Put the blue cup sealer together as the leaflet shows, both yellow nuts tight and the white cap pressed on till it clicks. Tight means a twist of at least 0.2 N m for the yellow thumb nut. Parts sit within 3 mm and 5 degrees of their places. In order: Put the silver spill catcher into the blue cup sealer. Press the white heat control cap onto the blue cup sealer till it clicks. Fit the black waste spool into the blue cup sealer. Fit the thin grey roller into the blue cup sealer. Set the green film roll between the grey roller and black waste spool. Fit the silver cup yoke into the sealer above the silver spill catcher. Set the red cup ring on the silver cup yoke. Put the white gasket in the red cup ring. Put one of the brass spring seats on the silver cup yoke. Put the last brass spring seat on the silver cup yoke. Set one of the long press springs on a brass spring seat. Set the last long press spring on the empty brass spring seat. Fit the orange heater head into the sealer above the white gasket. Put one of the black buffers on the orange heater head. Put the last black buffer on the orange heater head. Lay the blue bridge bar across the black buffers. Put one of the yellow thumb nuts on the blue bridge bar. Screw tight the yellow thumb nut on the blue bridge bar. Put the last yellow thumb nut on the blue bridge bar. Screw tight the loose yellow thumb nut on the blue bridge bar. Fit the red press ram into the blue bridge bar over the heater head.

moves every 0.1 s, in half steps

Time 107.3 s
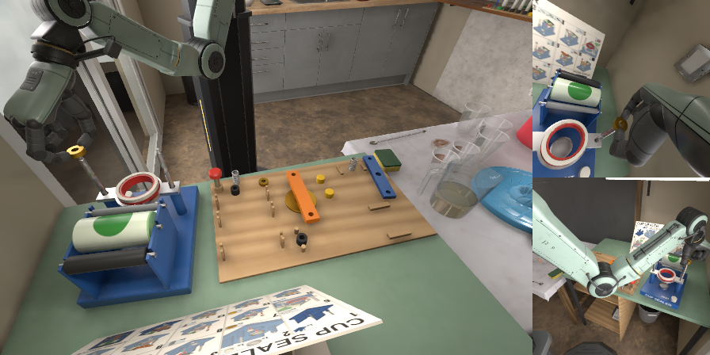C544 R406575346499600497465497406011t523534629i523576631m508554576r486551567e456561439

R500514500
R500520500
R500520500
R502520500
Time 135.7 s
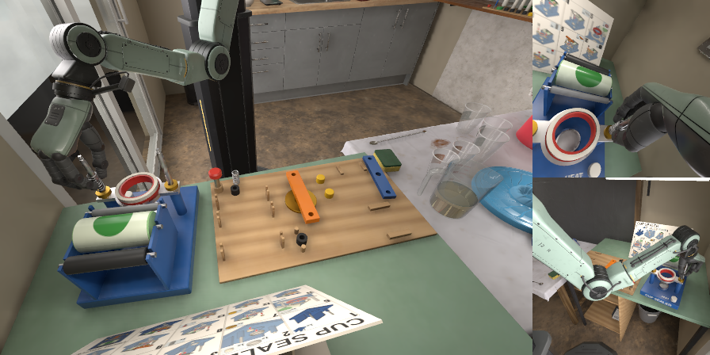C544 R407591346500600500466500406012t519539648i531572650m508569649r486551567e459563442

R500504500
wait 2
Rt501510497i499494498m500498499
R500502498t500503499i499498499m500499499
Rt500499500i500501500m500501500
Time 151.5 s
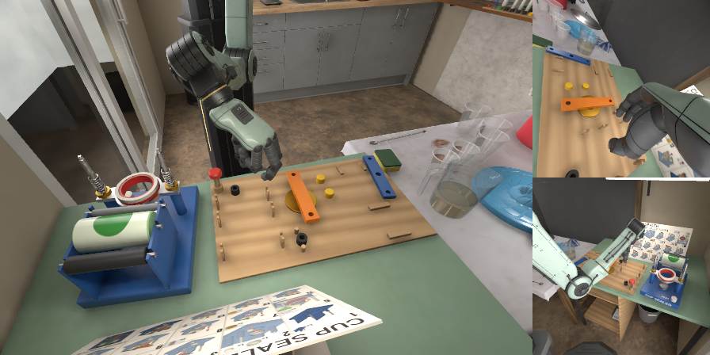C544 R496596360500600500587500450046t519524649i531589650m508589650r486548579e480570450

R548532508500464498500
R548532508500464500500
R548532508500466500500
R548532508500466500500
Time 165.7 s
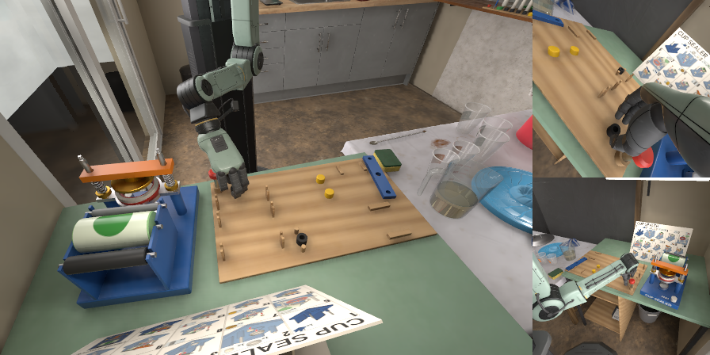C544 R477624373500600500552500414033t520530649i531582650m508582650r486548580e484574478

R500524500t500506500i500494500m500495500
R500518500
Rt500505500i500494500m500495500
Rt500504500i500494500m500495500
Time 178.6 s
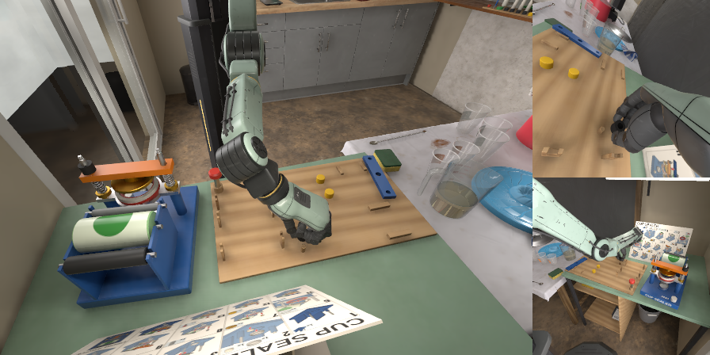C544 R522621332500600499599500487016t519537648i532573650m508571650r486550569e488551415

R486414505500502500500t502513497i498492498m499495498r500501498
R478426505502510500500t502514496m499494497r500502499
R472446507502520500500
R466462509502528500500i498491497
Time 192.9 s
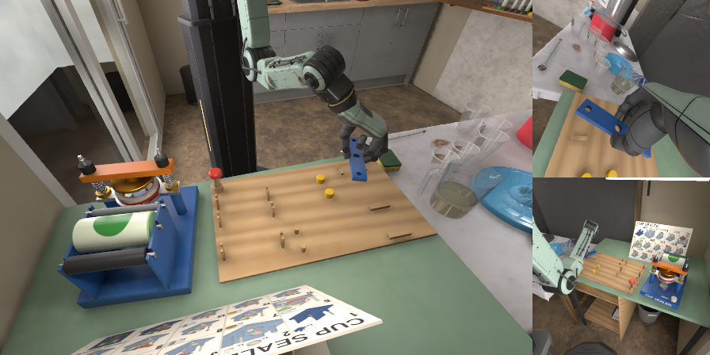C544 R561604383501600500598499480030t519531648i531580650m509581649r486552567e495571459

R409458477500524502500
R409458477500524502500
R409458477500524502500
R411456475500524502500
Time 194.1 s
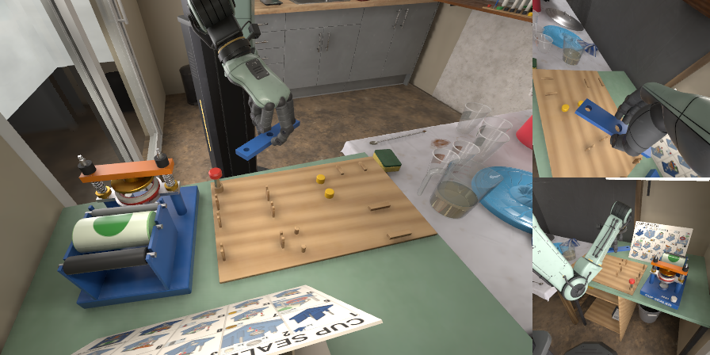C544 R503577368501600500574499433030t519531648i531580650m509581649r486552567e482570453

R407456477500524502500
R409458477500526502500
R409462475500530502500
R409468475502530502500
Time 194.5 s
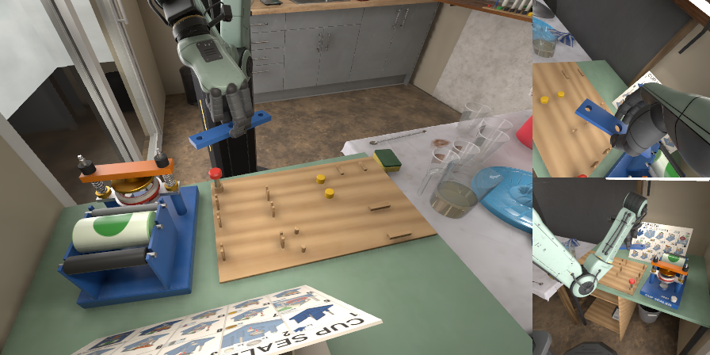C544 R481567362501600500557499418030t519531648i531580650m509581649r486552567e475568446

R407476477502528502500
R405482476500524502500
R403490474500520502500
R401500474500520502500
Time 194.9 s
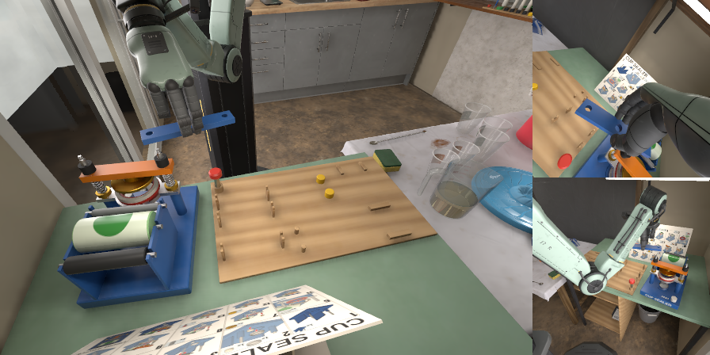C544 R459563357500600501541500409030t519531648i531580650m509581649r486552567e467564440

R403508474500522502500
R403514476498522502500
R405518476498522502500
R411518477500524502500
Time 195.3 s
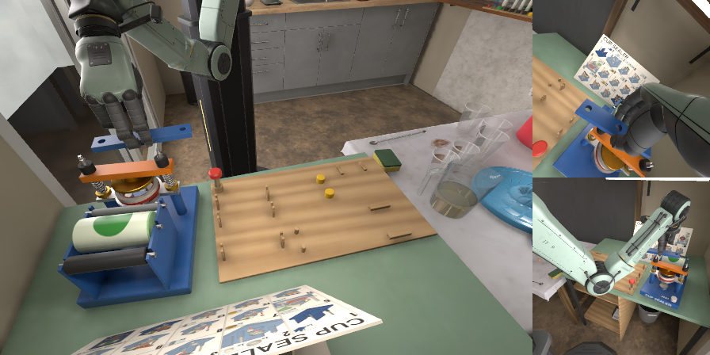C544 R438567351500600500525500403030t519531648i531580650m509581649r486552567e460561438

R429516481500520502500
R450510488498512502500t505527492
R476504493498506502500
R494500498
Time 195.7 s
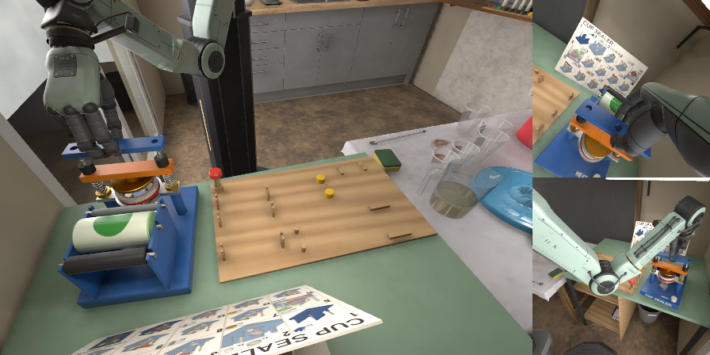C544 R426569348500600500515500401030t520531648i531580650m509581649r486552567e456560437

hold
hold
hold
hold
hold
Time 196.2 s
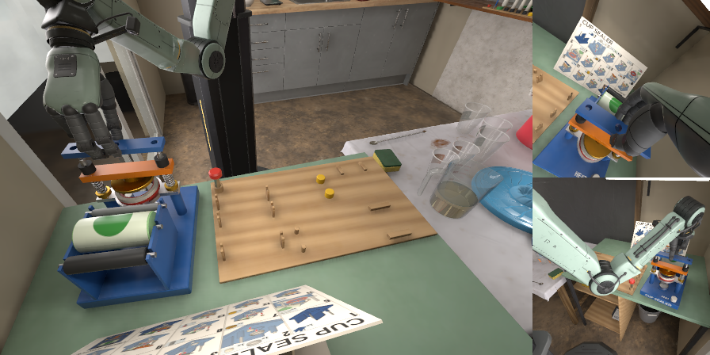C544 R426569348500600500514500401030t520531648i531580650m509581649r486552567e456560437

hold
hold
R502498502
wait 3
R502508502t503527492m499490497
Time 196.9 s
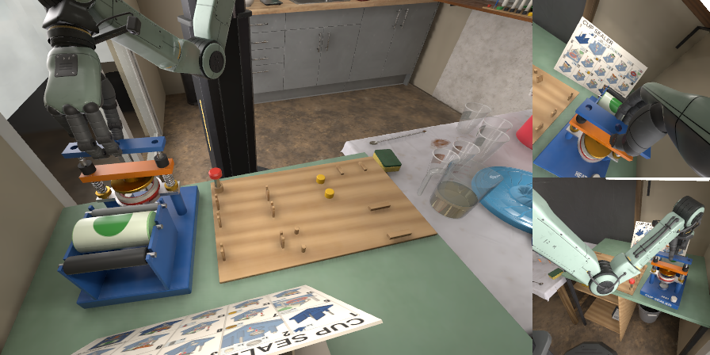C544 R426569348500600500514500401030t520531648i531580650m509581649r486552567e456560437

R502518502500500498500
R502522502
R500518502
R500518500
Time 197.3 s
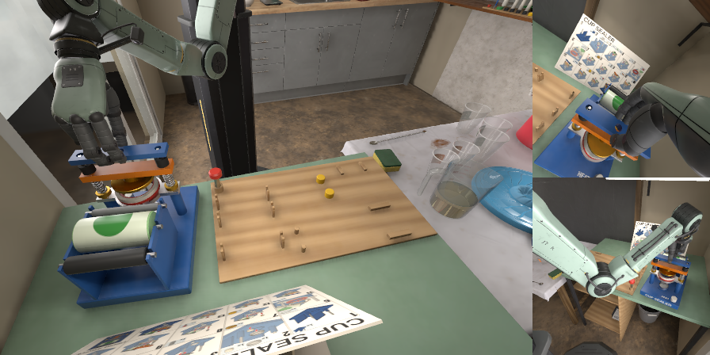C544 R427574348501600500514500401030t520531648i531580650m508581649r486552567e457561439

R500518500
R502514502
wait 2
R502500502t502520495i499488497m499492498
R502502502t501507499i500496499m500497499
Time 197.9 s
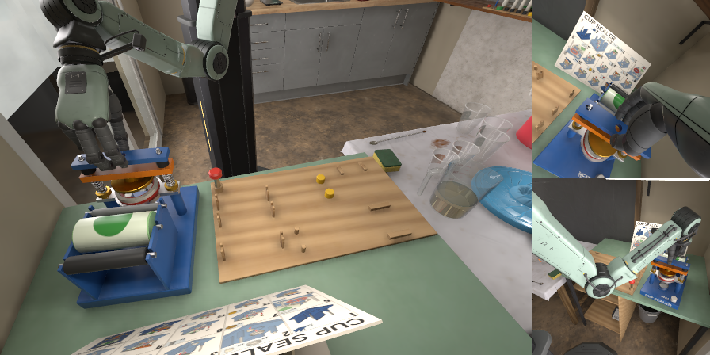C544 R426576348501600500514500401031t519531649i531581650m508581649r486552567e458562440

Rt500499500i500501500m501500500
Rm500501500
Ri500501500m500501500
Rt500499500
Rt500497500i500502500m500503500
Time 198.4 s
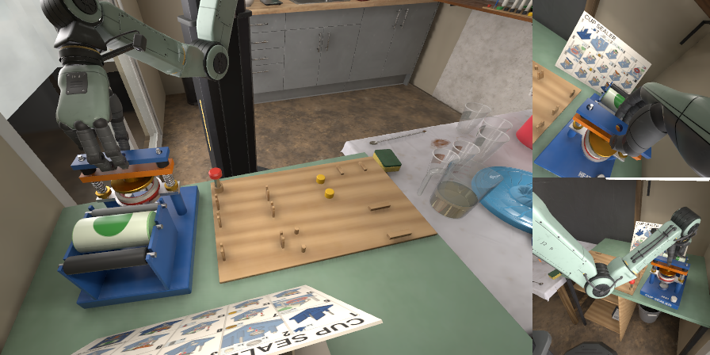C544 R427576348501600500514500401035t519529649i531583650m508583650r486552567e458562440

Rt500496500i500504500m500504500
hold
Ri500501500m500501500r500498503
R500498500m500499500r500497507
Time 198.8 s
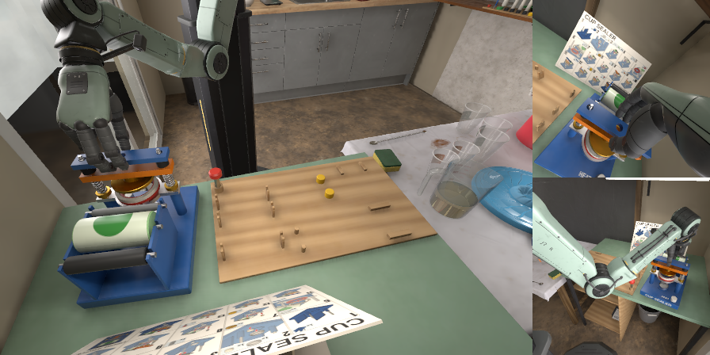C544 R427577349501600500515500401042t519526649i531586650m508587650r487551569e458562440

R500490500m500499500r500497508e500490500
R500476500r500499507e500476500
R500460500r500500505e500464500
R500450500e498458498
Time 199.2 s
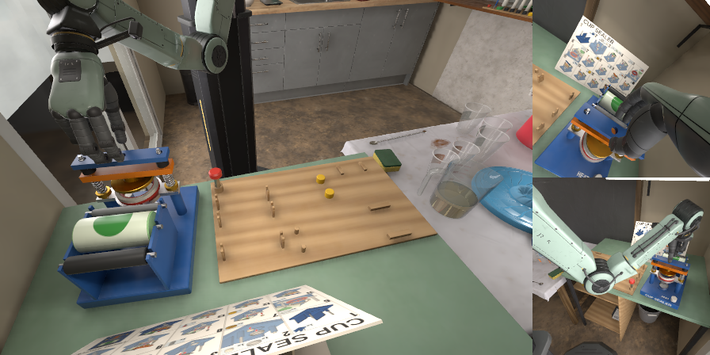C544 R427570349501600500514500401041t519526649i531586650m508586650r487549578e458557440

R500450500r500500502e498456496
R500456500e500458500
R500458500e500458500
R500460500e500460500
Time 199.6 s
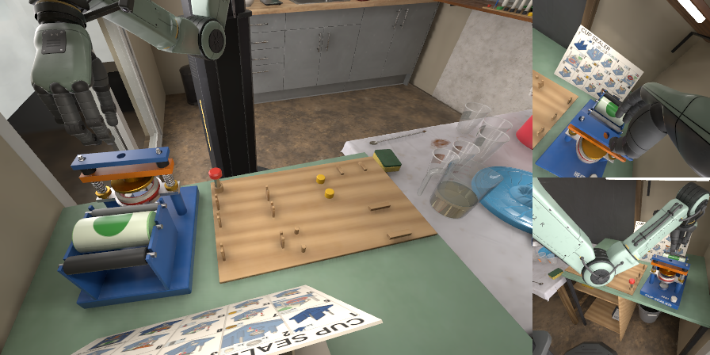C544 R427560348501600500514500401041t519526649i531586650m508586650r487549579e457547439

R500462500e502462502
R500472500e504464506
Re504478506
hold
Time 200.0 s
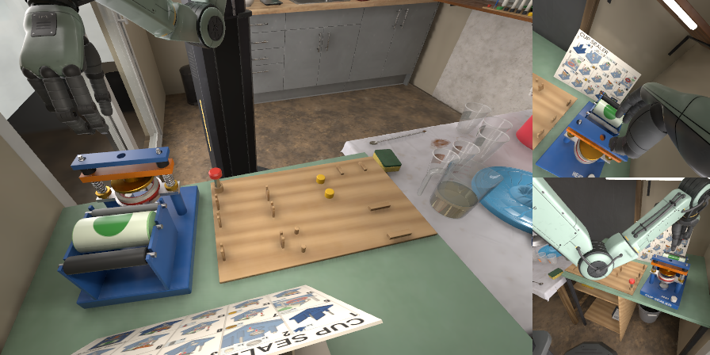C544 R427555349501600500515500401041t519526649i531586650m508586650r487549579e458540440

hold
hold
hold
R522510505t500502500i500498500m500498500
R546522510500496500500t500501500i500499500m500499500
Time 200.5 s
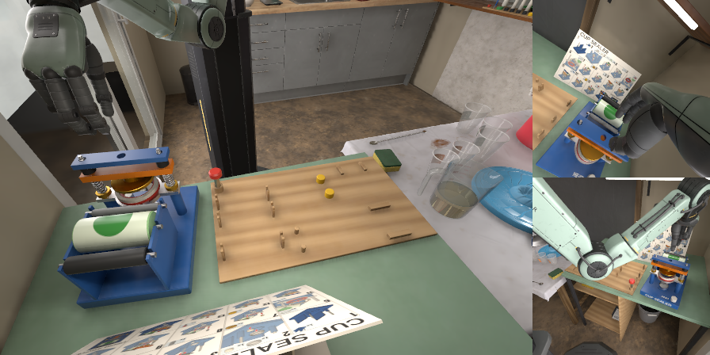C544 R428556349501600500514500401040t519526649i531585650m508585650r487549579e459541441

R568536513500492502500t501507499i500496499m500497499r500500499
R582542513500492500500t500501500i500498500m500499500r500500501
R589548517500492500500t500501500i500499500
R589548517500492500500t500508498i499496499m500496499r500500499
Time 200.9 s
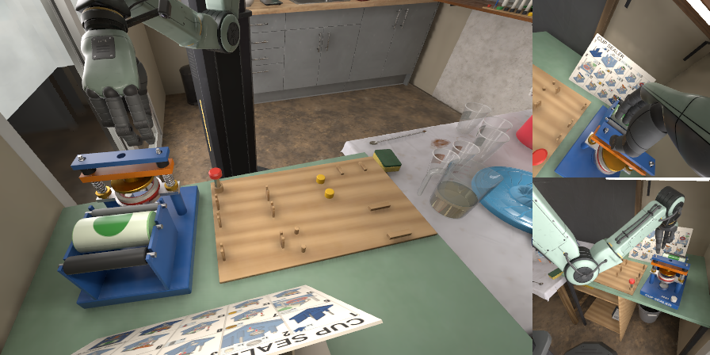C544 R443564351500600500519500402035t520529648i531583650m508584649r487549580e469546449

R587548517500492500500t500500501i500499500m500499500r500499500
R587548515500492498500t500502500i500498500m500499500r500500499
R589548515500490498500t501507499i500496500m500497500r500500497
R589548515498490500500t500499500i500501500m500500501r500500501
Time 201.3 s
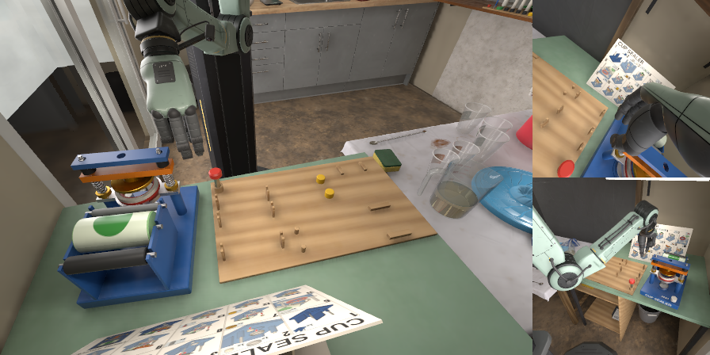C544 R463575355500600501526501403030t520532648i531581650m508582649r487548579e478550459

R589548517498492500500
R587548517500492498500r500500502
R587548515500490498500m500501500
R589548515500492500500
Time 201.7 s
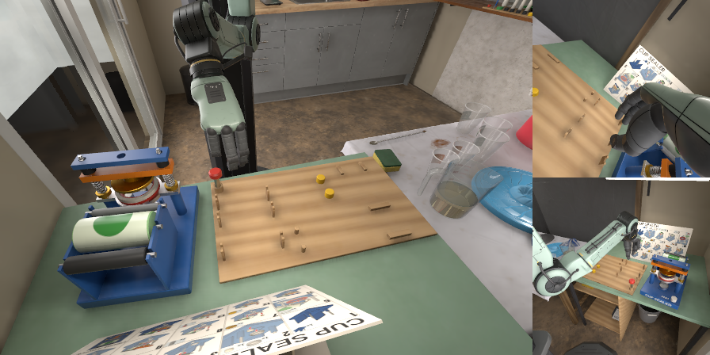C544 R485587359500600501533501406032t519531648i531582650m508582650r487548580e483552468

R589548515498492500500
R589548517498490498500
R589548517500490498500
R587548515500492498500
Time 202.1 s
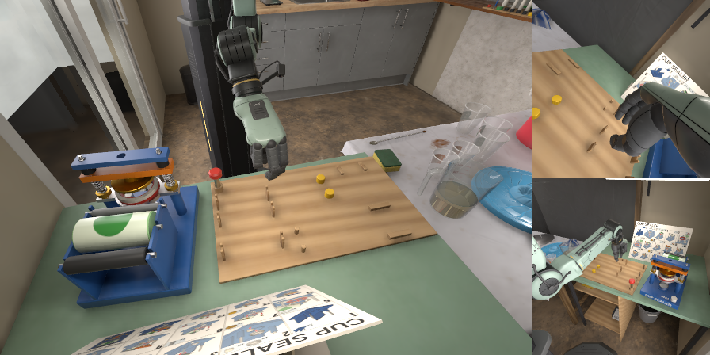C544 R505598363499600501540501408032t519531648i531582650m508582650r487548580e485552473

R587548515498492498500
R589548515498492498500
R589548517500492498500
R587548517500492498500
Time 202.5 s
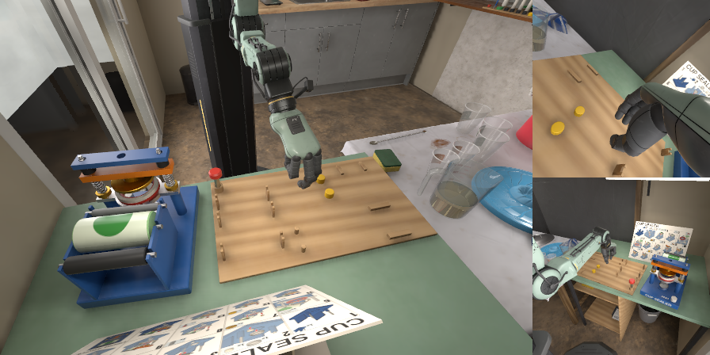C544 R525609366499600500545501411032t519531648i531582650m508582650r487548580e486552474

R587548515498492498500
R584544513498492498500
R566534510500492498500
R546524508
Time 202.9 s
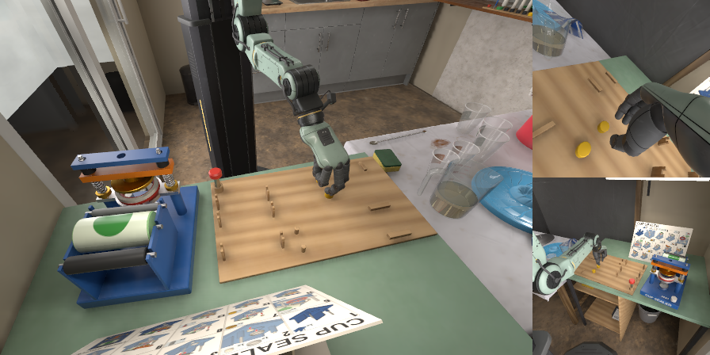C544 R542618370499600500551501414032t519531648i531582650m508582650r487548580e489552471

R524512503500498498500
hold
hold
hold
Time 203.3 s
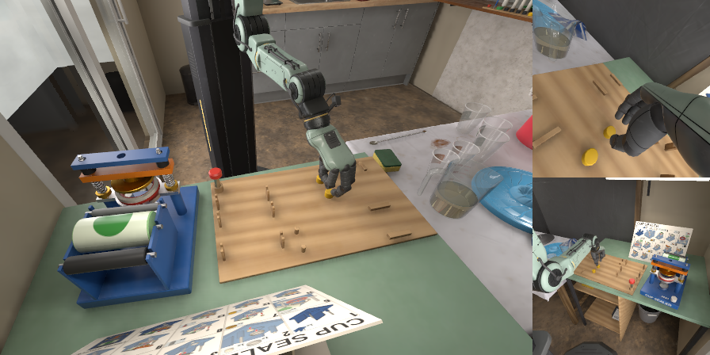C544 R545620370500600500552500414032t519531648i531582650m508582650r487548580e489552471

hold
hold
hold
R498500498
hold
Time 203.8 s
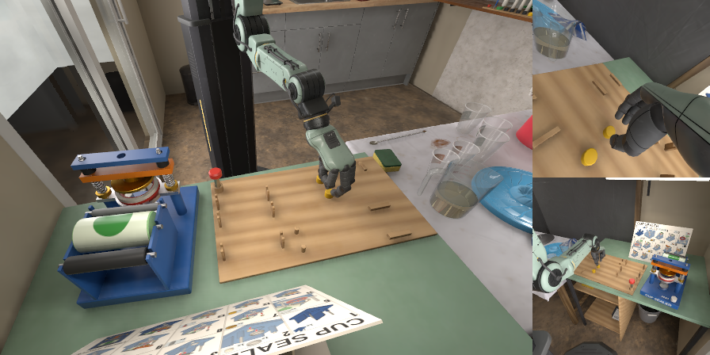C544 R545620370500600500552500414032t519531648i531582650m508582650r487548580e489552471

hold
hold
R502514500
R502528500
R502532500
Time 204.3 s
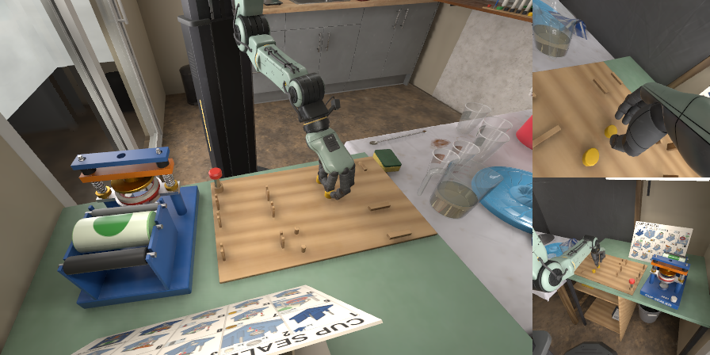C544 R545623370500600500551500414032t519531648i531582650m508582650r487548580e490552470

R500528500t500502500i500499500m500498500
R500522500t500505500i500496500m500495500
R500516500m500495500
R500510500t500504500i500496500m500494500
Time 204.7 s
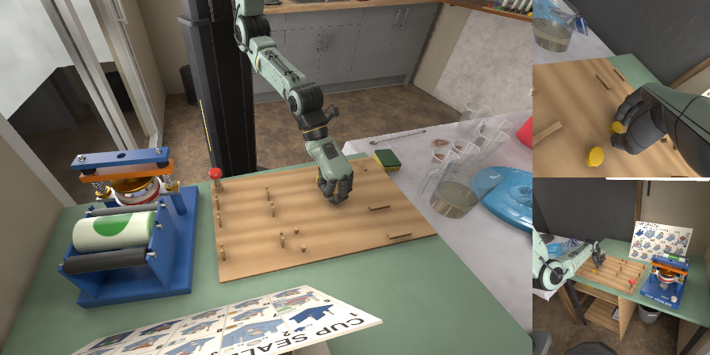C544 R546628370500600500551500414025t519534648i531579650m508578650r487548580e490552469

Rt500503500i500496500m500494500
Rt500503500i500496500m500494500
Rt500499500i500501500m500494500
Ri500501500m500494500
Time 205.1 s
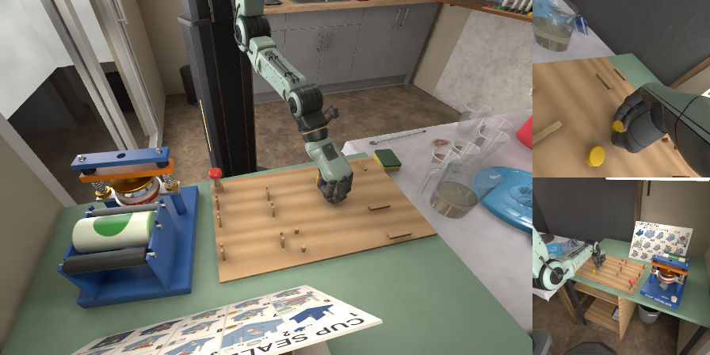C544 R546629370500600500551500414019t519535649i531577650m508571650r487548580e490552469

Rt500504499i500498499m500499499
Rt501509498i499494499m500498498r500500497
Rt501514496i499492498m500497497r500500496
Rt501511497m500497498
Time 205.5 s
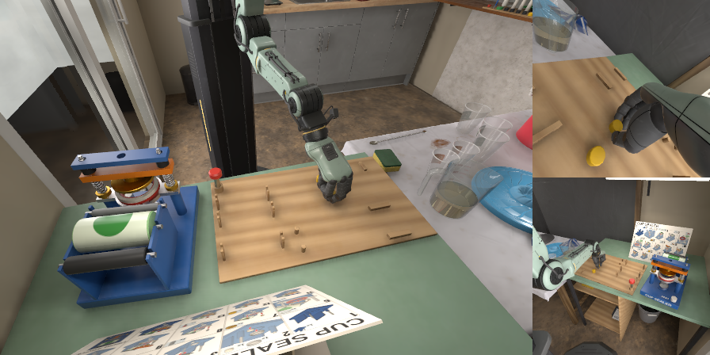C544 R546629370500600500551500414016t519537648i531576650m508568649r487548578e490552469

Rt501509498r500500496
Rt502508498
Rr500500497
R500496500t502509498r500501497
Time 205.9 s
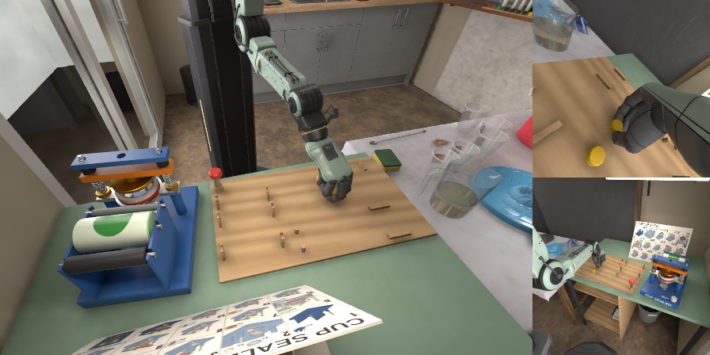C544 R546629370500600500551500414015t519538648i531576650m508568648r487548573e490552469

R498476500
R492454500m500499500r500501497
R466444495500498500500
R440444490t502510497i499492498m500498499r500501497
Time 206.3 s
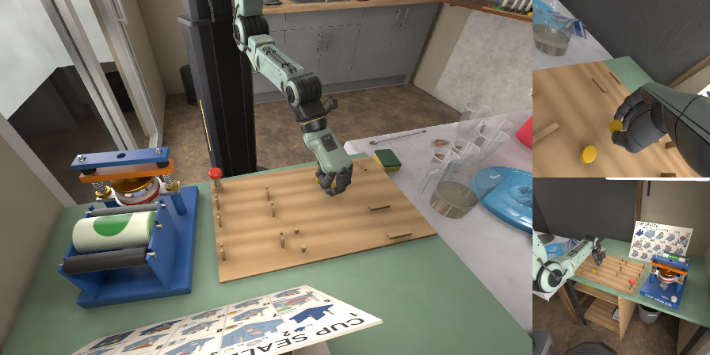C544 R542620369500600500552500415015t519538648i531576650m508568649r487550570e489552471

R423448485500496500500t502512497m500497499
R413450483t502513496i498491497m499496498r500502499
R411448483502496502500i498490497
R409448483502496502500t502513496r500501500
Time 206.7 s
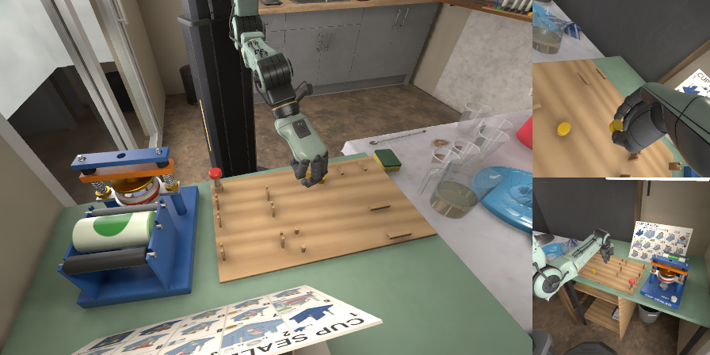C544 R526610366501600499554499416014t519539648i531576650m508567648r487551568e486552473

R409446483500496502500m500497499
R409448483500496502500
R409448483502496502500
R409446483502496500500
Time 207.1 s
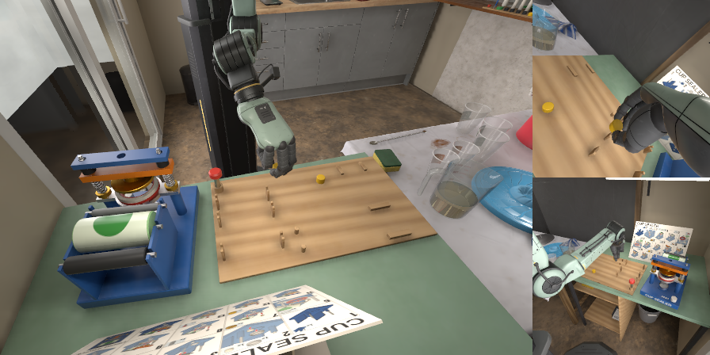C544 R504597362500600499557499418013t519539648i531577650m508566648r486552568e485552470

R407446483502496500500
R407446481502496502500
R409448483502496502500t503513497i498489497m500499500
R409448483500496502500
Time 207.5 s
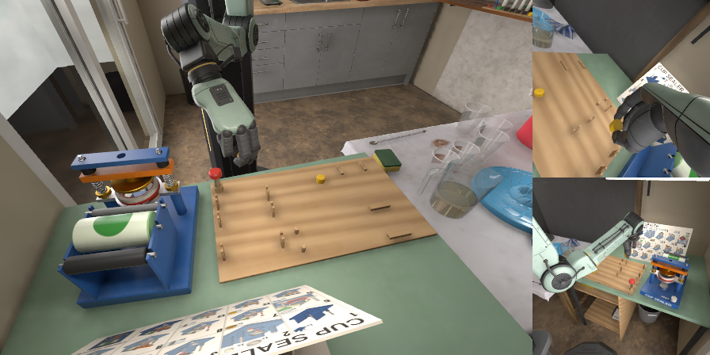C544 R484585359500600500559500419013t519539648i531577650m508566648r486552568e480550461

R407446483
R407446483502496500500
R409448483
R407450483502496502500
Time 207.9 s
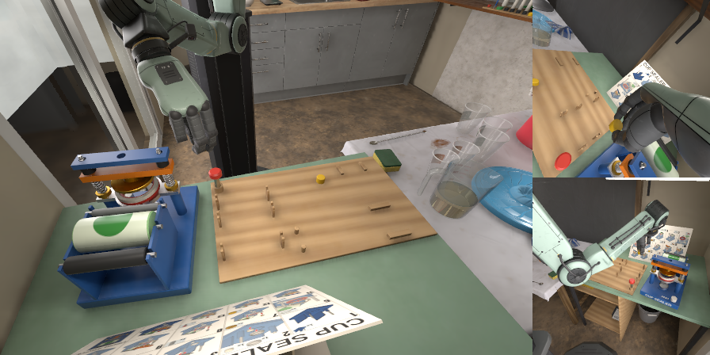C544 R463573355501600500561499421013t519539648i531577650m508567649r486552568e472547450

R405454482502494502500
R403462482
R401472480500496500500
R399482480
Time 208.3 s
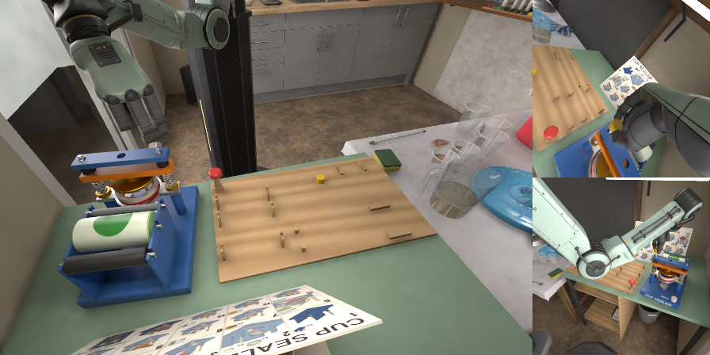C544 R444565352500600500564500423013t519539648i531577650m508567649r486552568e459540439

R397494482500498502500
R397504482500496502500
R399512482
R407518483500498502500
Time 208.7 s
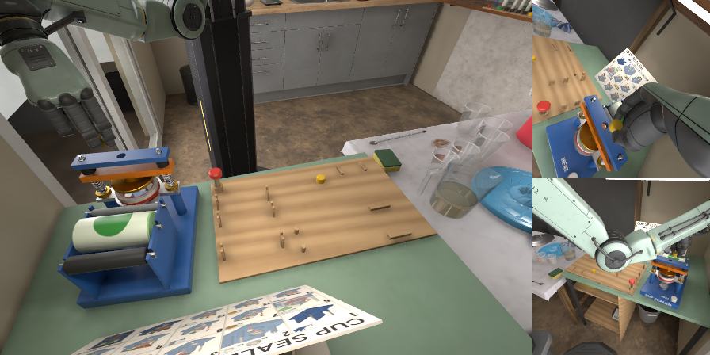C544 R419565347501600500566500425013t519539648i531577650m508567649r486552568e445531431

R424516487500498502500
R446512492
R474506497498498502500
hold
